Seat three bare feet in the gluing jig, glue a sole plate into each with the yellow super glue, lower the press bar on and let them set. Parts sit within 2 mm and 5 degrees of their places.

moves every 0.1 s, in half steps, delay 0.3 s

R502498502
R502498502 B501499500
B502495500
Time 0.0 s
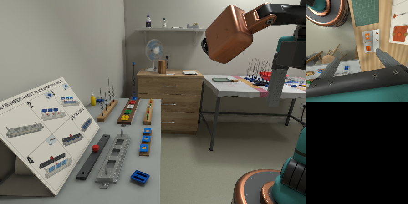C520 R562536319500600500501500400110

B504489500
B506483500
B509477500
B511472500
B512467500
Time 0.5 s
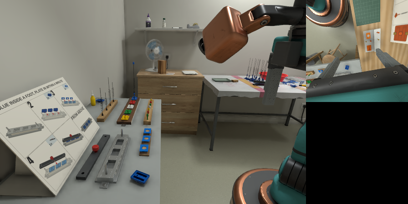C520 R561536322500600500501500400110

B514463499
B516458499
B518453500
B519449500
B521446500
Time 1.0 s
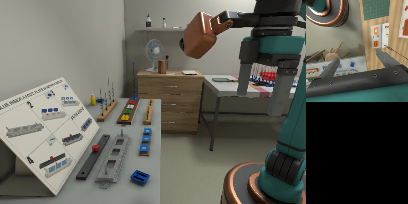C520 R554536339500600500500500400110

B522443499
B523440499
B524437499
B525435500
B526433500
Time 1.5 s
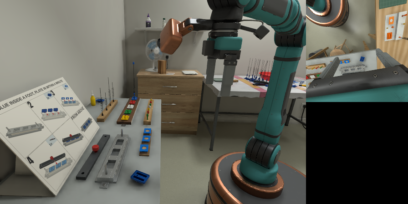C520 R542536368500600500500500400110

B526432500
B526431499
B526431499
B526431499
B526432500
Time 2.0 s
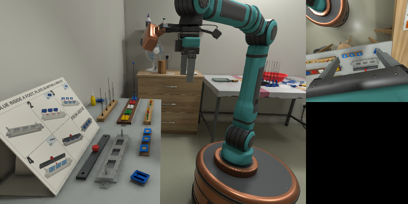C520 R528536404500600500500500400110

B526433500
B526434500
B525436499
B523439499
B522441499
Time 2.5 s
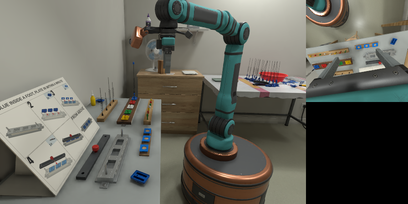C520 R514536442500600500500500400110

B521444500
B520448500
B518452500
B517456499
B515461499
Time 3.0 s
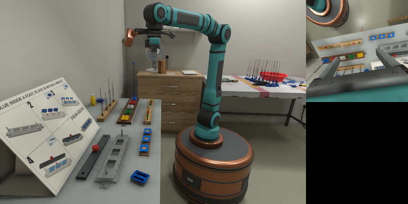C520 R502536474500600500500500400110

B513466500
B511471500
B510476500
B508481500
B505486500
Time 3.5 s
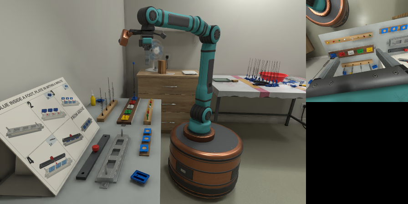C520 R493536496500600500500500400110

B503492500
hold
hold
hold
hold
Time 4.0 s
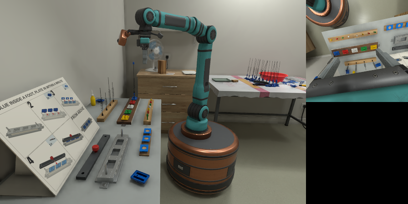C520 R490536504500600500500500400110

hold
E509511
E530536
E558569
E585601
E605624
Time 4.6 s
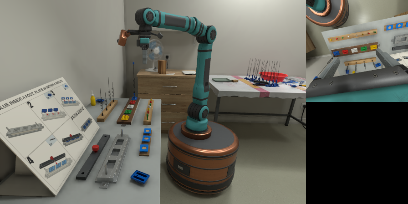C520 R490536504500600500500500400110

E613634
E609629
E592610
E565578
hold
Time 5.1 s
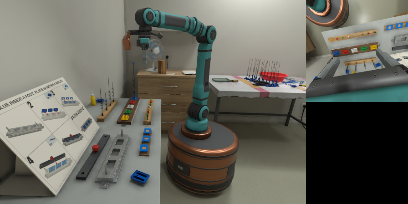C520 R490536504500600500500500400110

hold
hold
hold
hold
hold
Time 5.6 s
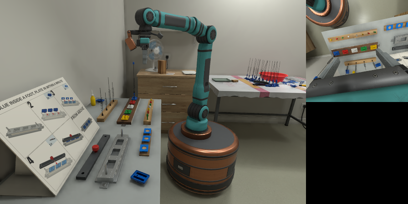C520 R490536504500600500500500400110

hold
R488506516498492498460
R470516530496484494460
R446530554492470490465
R428540570486460490500
R415548584481452488500
R410552592477448491500
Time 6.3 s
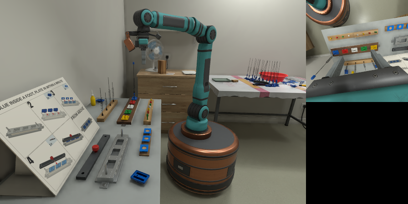C520 R488537506501600499503499400081

R406554594475446493500
R407556595470446497500
R406556592467446502500
R405560590463448507500
R404562583461450514500
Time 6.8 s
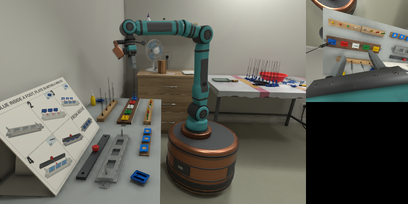C520 R469549524513598487539483410067

R402566578460452521500
R399570571461456527500
R396576565463460533500
R395580554466464538500
R398580545472468541500
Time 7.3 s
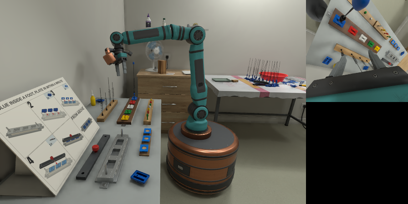C520 R448562541514593465571466438067

R399582537475474542500
R399586531479478543500
R399594522482480544500
R403598514486482543500
R422590504491488537500
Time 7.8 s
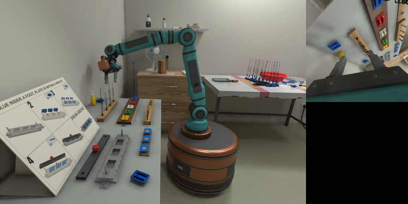C520 R426580552501585447591477465067

R445572497495492526500
R474544494
R491520496
hold
hold
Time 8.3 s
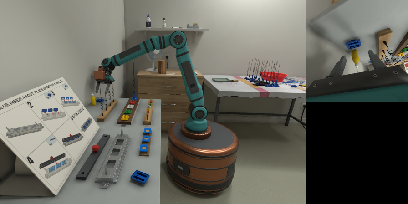C520 R408598554486578439597498476067

hold
hold
R502496500
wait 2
R500514490
R498532482
R496546476
R497546480
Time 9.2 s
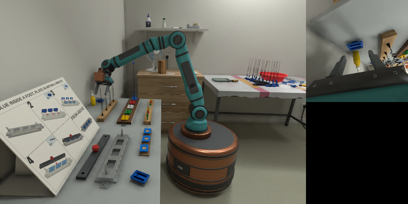C520 R408600553485578439597500476067

R499532486
R499518494
hold
R502500500
hold
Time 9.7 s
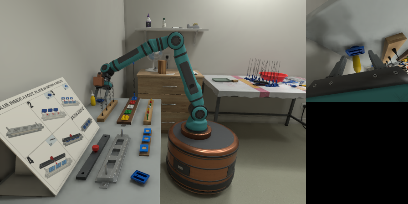C520 R407608550485578439597500476067

R502498500500500500494
hold
hold
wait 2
R502496500500500500494
hold
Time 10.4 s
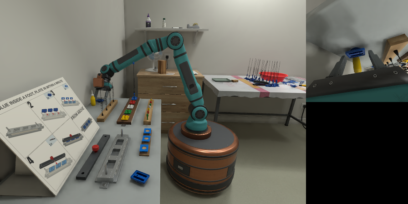C520 R407609549486578439597500476067

R502496500500500500494
hold
R502498501500500502494
hold
hold
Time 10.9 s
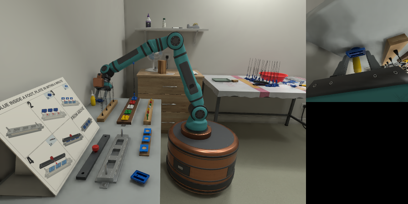C520 R407609549486578439597499476053

hold
hold
R500478500
R501454498500498500500
R503418489500494502500
R507392480500488502500
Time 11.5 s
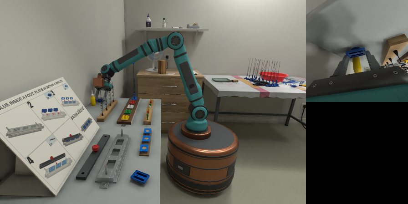C520 R407609549485578439597500476052

R507374470501482504500
R512366461501478506500
R517366446499474506500
R524372432499472506500
R532382410498468504500
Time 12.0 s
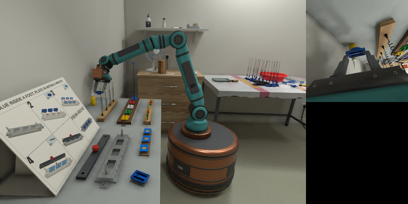C520 R407590546488578439599502484052

R541392393498466504500
R545410381496464502500
R548430377494466500500
R548450379494468498500
R550464380494470497500
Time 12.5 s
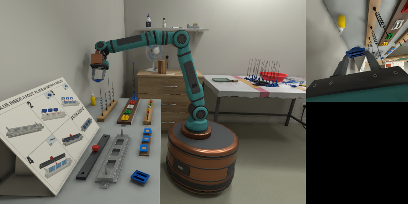C520 R413565529499578437600506505052

R553474371494468497500
R560482362495466497500
R560488355495466495500
R562494354496466494500
R561500358498468495500
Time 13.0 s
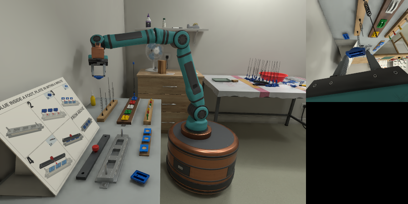C520 R423556502515576436596505529052

R560506365498468495500
R560510362498468495500
R562514360497466494500
R564520356499464494500
R564528355498462496500
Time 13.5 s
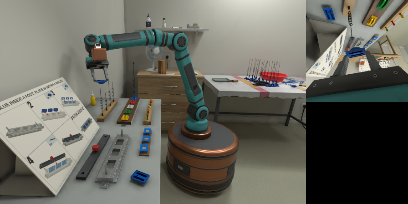C520 R436556472532574441586502551052

R563534357498460496500
R562540358500458497500
R561548364500458497500
R559556366501456499500
R558564373502454499500
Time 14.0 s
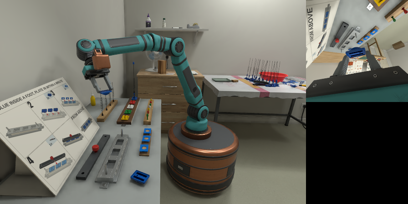C520 R448562441550573452569500572052

R554574378501450502500
R551584386502448503500
R548592394503448505500
R542600405500450506500
R535602420500454506500
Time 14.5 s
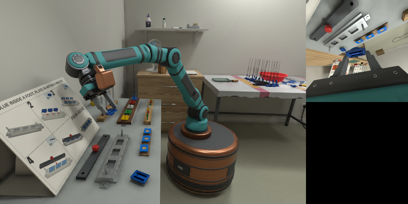C520 R460576413562573473541499591052

R525592443499464506500
R518574464499474504500
R510544483
R506520496500494502500
R502504500
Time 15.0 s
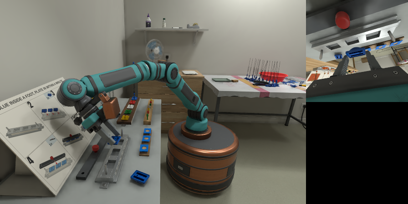C520 R467597395565576495509499600052

hold
hold
hold
hold
hold
R502496504
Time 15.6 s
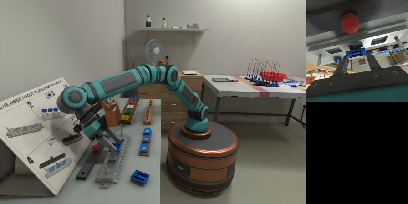C520 R468601393564577497505499600052

R500496506
hold
hold
R502496502
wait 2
R502504502
R500514502
R500522502
R500522502
R500516502500500502500
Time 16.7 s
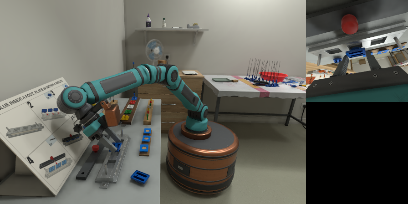C520 R468601394564577497505499600052

hold
R502502502
R502498502500500500510
R502498502500500500506
hold
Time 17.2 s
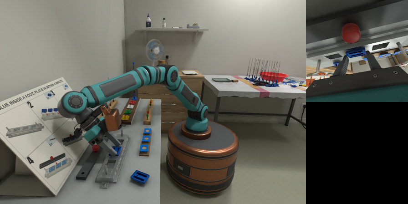C520 R468606394564577498505499600052

hold
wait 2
R502480502
R504464500500502500500
R511454489498506498500
R521458475498512496500
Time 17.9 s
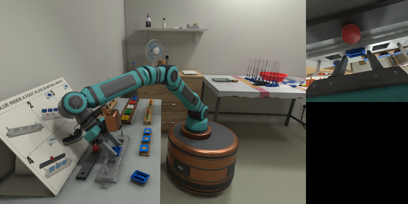C520 R468606394563577498505499600058

R537472450498522492500
R554488427497530488494
R568494410495540489500
R575490401494544489500
R572478407495544489500
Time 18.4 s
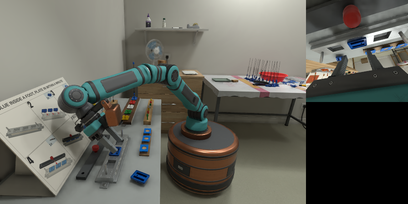C520 R470599390565576493511500599058

R563478417497538488500
R550494437497528492500
R537512458496518495500
R526514479
R513508491
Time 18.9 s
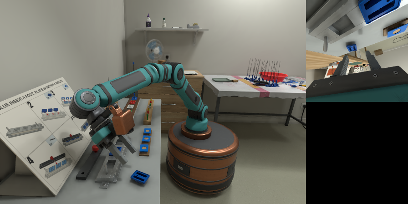C520 R483598372566571474536500593052

R504500500
R501498502500500500500
hold
hold
R510514497
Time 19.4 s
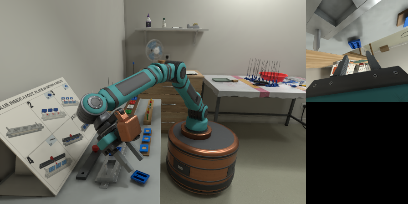C520 R489600365565568466546500589052

R518532495
R525546492
R523546493
R517532494
R510516497
hold
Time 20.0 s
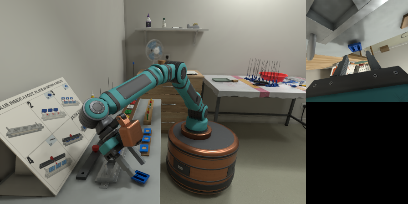C520 R491604364565568467546500589052

hold
R503496501500500500494
hold
R503496501500500500494
hold
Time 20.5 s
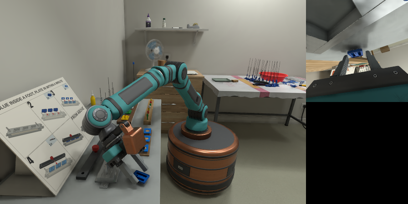C520 R493609363565568467546500589052

R502496504500500500494
hold
R501496502500500500494
hold
hold
